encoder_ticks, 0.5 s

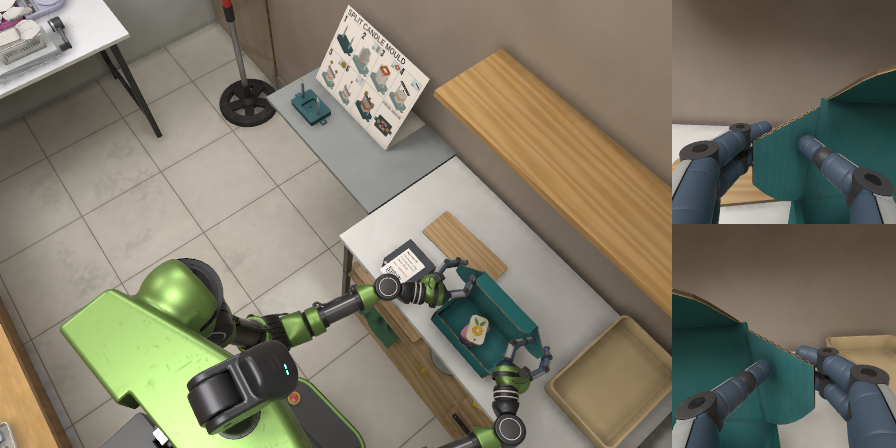R joints 26 0 97 83 -64 12, 653 -325 972, 100 -4 -8, -4 -100 0, 22, tips 0 -20 145, 12 19 146, -12 20 147. L joints -21 9 86 76 -34 17, 692 -65 972, 97 -25 -8, -25 -97 0, 25, tips 0 22 146, 12 -19 147, -12 -21 148. Torso joints 618. Base. Camera 74 -147 2271, 32 31 -90, 70 -71 1
2340,2052,3150,2989,1315,2189,22,0,-20,145,12,19,146,-12,20,147,1805,2153,3027,2913,1658,2243,25,0,22,146,12,-19,147,-12,-21,148,618,0,0,2048

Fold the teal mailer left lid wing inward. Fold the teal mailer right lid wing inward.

2328,2040,3161,2989,1350,2189,18,0,-19,146,12,16,147,-12,15,145,1789,2148,3030,2906,1700,2249,17,0,18,145,12,-16,146,-12,-16,145,618,0,0,2048
